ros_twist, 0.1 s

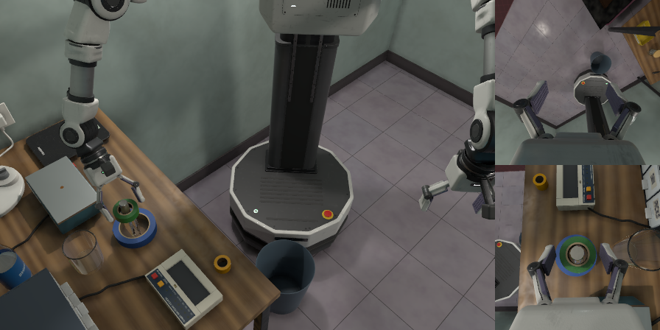R 611 -473 110, 45 46 -77, 71 -71 0, 76. L 681 247 274, 0 0 -100, 0 -100 0, 96. Camera 1195 -141 973, -65 -3 -76, -6 100 1

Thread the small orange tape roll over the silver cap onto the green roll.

right_twist: {linear: {x: 0.018, y: 0.094, z: 0.090}, angular: {x: 0.02, y: 0.02, z: -0.07}}
right_gripper: {position: 0.076}
left_twist: {linear: {x: 0.000, y: 0.000, z: 0.000}, angular: {x: 0.00, y: 0.00, z: 0.00}}
left_gripper: {position: 0.096}
